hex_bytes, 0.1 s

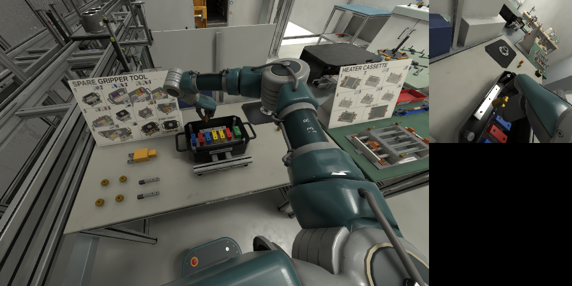R -38 447 497, -1 100 0, 92 1 39, 4, tips 15 33 124, 16 60 125, 7 45 63, -10 42 56, -22 42 51. Base. Head -17 52. Camera 1423, 0 79 61, 100 0 0

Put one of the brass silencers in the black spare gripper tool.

80F7D889A800800800FFF800800800800800800800800800800800800800800800800800800800800
